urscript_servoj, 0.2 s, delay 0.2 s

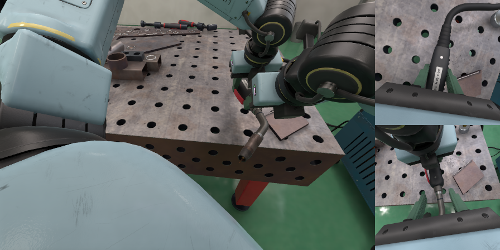R joints 91 -2 -81 101 -118 76 52, 385 190 146, 40 47 -79, 79 -61 3, 55. L joints -47 140 39 111 -87 67 112, 473 299 97, 25 26 -93, 79 -61 4, 40. Torso joints 103. Camera 72 63 385, 43 54 -72, 78 -62 0
servoj([1.5884, -0.0300, -1.4051, 1.7707, -2.0593, 1.3320, 0.9043]) # right
rq_move(128) # right
servoj([-0.8127, 2.4370, 0.6859, 1.9291, -1.5185, 1.1780, 1.9532]) # left
rq_move(163) # left
set_torso([0.103])

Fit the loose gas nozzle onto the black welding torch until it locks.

servoj([1.5933, -0.0342, -1.4075, 1.7670, -2.0562, 1.3382, 0.8991]) # right
servoj([-0.8094, 2.4377, 0.6900, 1.9306, -1.5087, 1.1818, 1.9564]) # left
rq_move(186) # left
